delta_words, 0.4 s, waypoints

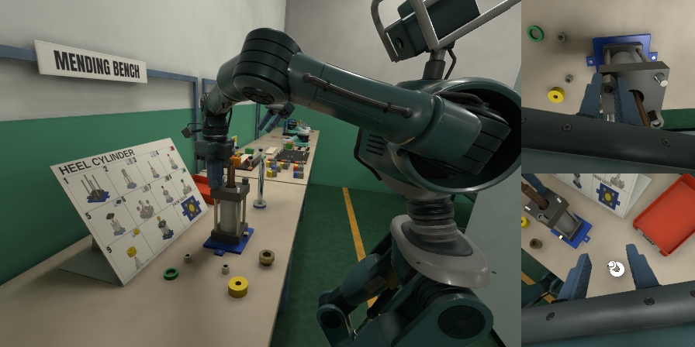R 21 114 929, -55 77 -33, -52 0 86, 46. L -113 239 658, 0 100 0, 52 0 85, 17. Base. Camera 430, 2 30 95, 100 -5 0

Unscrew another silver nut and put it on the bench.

R right 0 L down 1 away 1 tipnear 1 ccw 52 tipleft 1 close 17 B500500500
